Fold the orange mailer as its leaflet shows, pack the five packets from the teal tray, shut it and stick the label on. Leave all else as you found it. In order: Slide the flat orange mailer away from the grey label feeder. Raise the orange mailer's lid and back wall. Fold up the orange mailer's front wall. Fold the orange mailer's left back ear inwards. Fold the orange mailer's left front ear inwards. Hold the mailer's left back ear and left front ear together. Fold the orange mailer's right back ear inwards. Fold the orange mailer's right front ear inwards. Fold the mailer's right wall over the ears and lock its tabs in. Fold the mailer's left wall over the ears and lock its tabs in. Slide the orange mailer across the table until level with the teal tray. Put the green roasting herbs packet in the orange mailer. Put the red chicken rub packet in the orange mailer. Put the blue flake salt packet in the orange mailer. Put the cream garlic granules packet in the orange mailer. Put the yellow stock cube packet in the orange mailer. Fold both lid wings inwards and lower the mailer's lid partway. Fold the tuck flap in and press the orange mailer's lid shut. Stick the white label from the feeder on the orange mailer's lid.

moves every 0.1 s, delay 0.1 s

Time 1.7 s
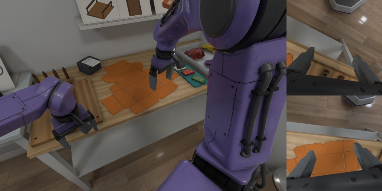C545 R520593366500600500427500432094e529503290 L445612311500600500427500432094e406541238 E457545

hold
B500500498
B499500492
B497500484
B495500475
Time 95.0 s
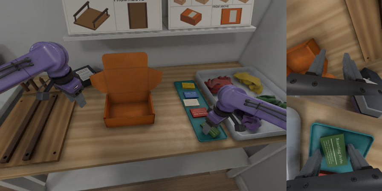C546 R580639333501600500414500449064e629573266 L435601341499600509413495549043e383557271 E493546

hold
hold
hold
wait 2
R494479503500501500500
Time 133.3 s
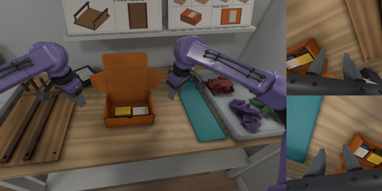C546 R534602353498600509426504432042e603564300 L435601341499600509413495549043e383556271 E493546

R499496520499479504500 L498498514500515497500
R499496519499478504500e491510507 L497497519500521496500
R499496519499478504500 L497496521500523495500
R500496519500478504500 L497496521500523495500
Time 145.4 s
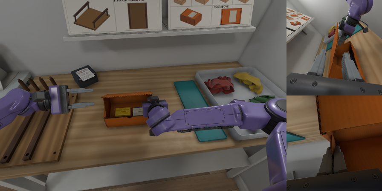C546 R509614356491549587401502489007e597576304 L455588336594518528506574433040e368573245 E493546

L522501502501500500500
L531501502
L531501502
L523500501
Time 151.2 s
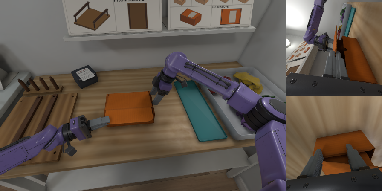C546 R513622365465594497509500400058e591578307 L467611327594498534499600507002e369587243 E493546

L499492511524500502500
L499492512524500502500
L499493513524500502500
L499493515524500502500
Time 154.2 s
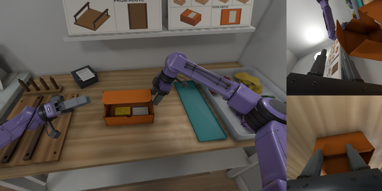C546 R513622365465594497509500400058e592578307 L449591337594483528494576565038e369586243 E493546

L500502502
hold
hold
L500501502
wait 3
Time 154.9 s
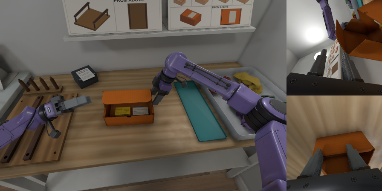C546 R513622365465594497509500400058e592578307 L449591337594483528494576565038e369586244 E493546

L502497504504502506540
L504495506508504513540
L505493508511505517540
L505493508512505519517e503495514
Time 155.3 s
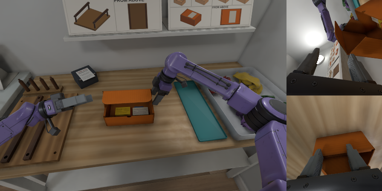C546 R514622365465594497509500400058e592578307 L450590338596490525490571570080e370586245 E493546

L505492508512505519500
L505492509512505519500
L505492509512506519500
L505493509513506519500
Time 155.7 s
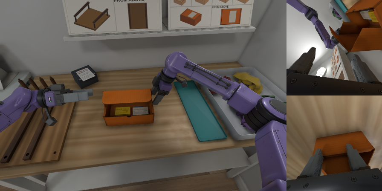C546 R513622365465594497509500400058e592578307 L451587340598508519480557580088e371583250 E493546

L504493509513506519500
L504493509513505519500
L504493509512505519500
L505493509512505519500
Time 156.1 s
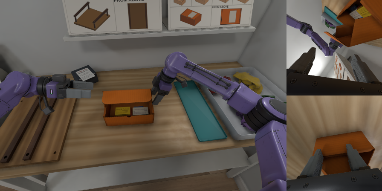C546 R513622365465594497509500400058e592578307 L453585343595527514476538589088e372580256 E493546

L507493509512505519500
L509495509512506520500
L511496509512506519500
L514497509513505519500e510489519
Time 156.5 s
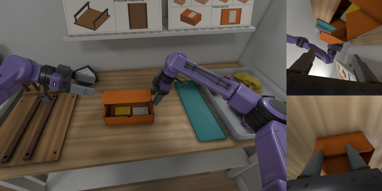C546 R513622365465594497509500400058e592578307 L455582346588546514475519595088e375575262 E493546

L519499507513505519500e511491518
L525502506513505519500
L530504506512505519500
L533505506512505519500
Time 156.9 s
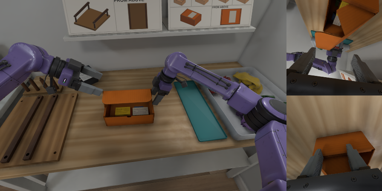C546 R513622365465594497509500400058e592578307 L462582348577562517479499598088e379572268 E493546

L534506505512506519500
L534507505512506519500
L530513505511505517500
L524519505509504513500
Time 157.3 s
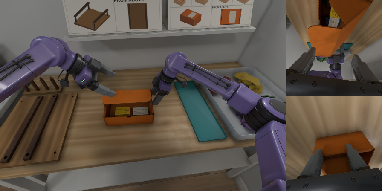C546 R513622365465594497509500400058e591578307 L473584349563575521489482598088e385566276 E493546

L515519504506502508500e509502509
L507516502e503507504
L501518501
L500523500
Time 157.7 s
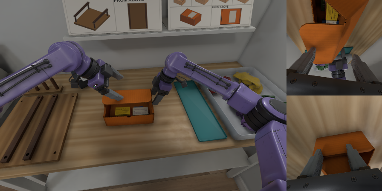C546 R513622365465594497509500400058e591579307 L478590350556579525493474596088e389566279 E493546

L500530500
L500533502
L499532506
L499530508
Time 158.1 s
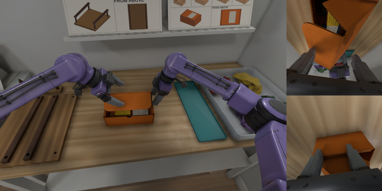C546 R513622365465594497509500400058e591579307 L478600350556579525493474596088e388569279 E493546

L499526510e503512503
L499523510e503512503
Re498504501 L499519509e503511502
L499516507
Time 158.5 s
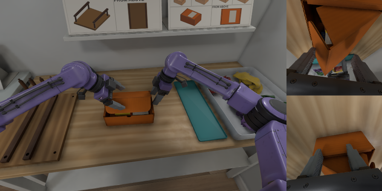C546 R513621365465594497509500400058e591578308 L478607352556579525493475596088e389572280 E493546

L499514504
L500514502
L500514500
L500512499500500500500
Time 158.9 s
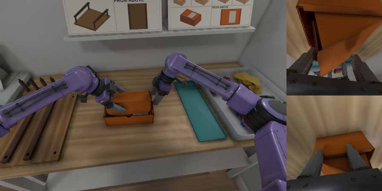C546 R513622365465594497509500400058e591579307 L478613353556579525493475596088e389576280 E493546

L500509497495500500500
L500507494490500500500
L501507493487500499500
L501509492487500499500
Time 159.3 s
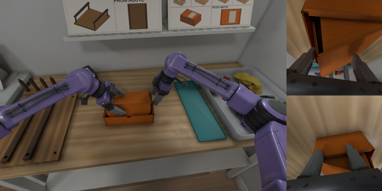C546 R513622365465594497509500400058e591579307 L478615351556580520493481598089e389576280 E493546

L501512492487500499500
L501512493487500499500
L501511494489500500500
L501509495e503506502
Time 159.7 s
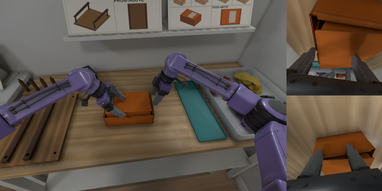C546 R513622365465594497509500400058e591579307 L478618349557582509493495600088e391576281 E493546

L501506497499500500500
L501505499504500500500
L500503502505500500500
L500503506
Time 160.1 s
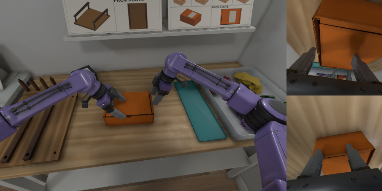C546 R513622365465594497509500400058e591579307 L478620348557582509492494600088e391577282 E493546

L500502509
L500501510
L500500507
R500505500 L501497502
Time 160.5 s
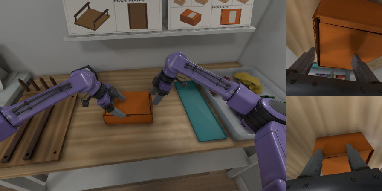C546 R513622365465594498509501400058e591579307 L478620350557582510492493599088e391578282 E493546

R500496500 L501488500
R502484500 L498476500
R512468501 L488464500
R522458501 L478458498e490485493
